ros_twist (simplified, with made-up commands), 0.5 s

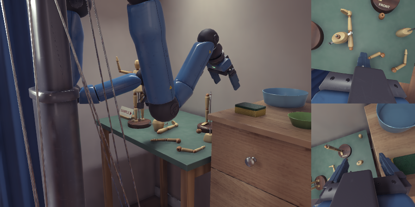R 530 -167 285, 60 5 -80, -8 -99 -12, 94. L 406 100 104, 43 0 -90, 0 -100 0, 0. Base. Camera -425 -884 474, 61 76 -23, 78 -63 -2

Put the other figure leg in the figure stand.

right_twist: {linear: {x: 0.000, y: 0.000, z: 0.000}, angular: {x: 0.00, y: 0.00, z: 0.00}}
right_gripper: {position: 0.094}
left_twist: {linear: {x: 0.000, y: 0.000, z: 0.000}, angular: {x: 0.00, y: 0.00, z: 0.00}}
left_gripper: {position: 0.000}
cmd_vel: {linear: {x: -0.010, y: -0.119}, angular: {z: 0.395}}
